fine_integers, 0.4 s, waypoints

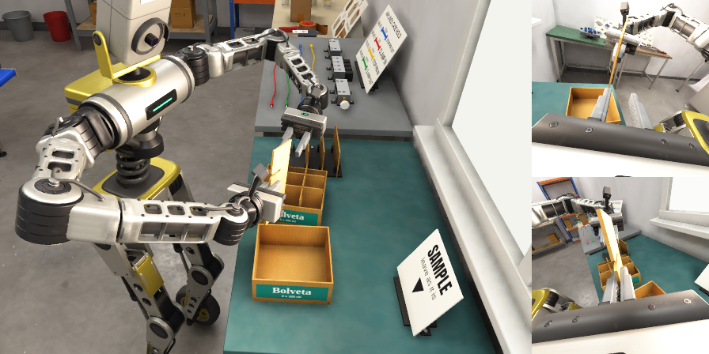R 436 -49 285, -2 96 -27, 100 2 2, 3. L 407 109 279, 4 -97 -24, -100 -6 4, 32. Base. Camera 745 -724 875, -35 71 -61, 90 44 1
43609,-4903,28477,-13795,-14317,-10690,332,40686,10940,27856,14481,-13238,10856,3232,0,0,0

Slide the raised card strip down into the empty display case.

46309,-3687,25751,-16486,-17957,-7708,0,38439,21431,24175,18483,-15010,8173,3232,-2,-2,0
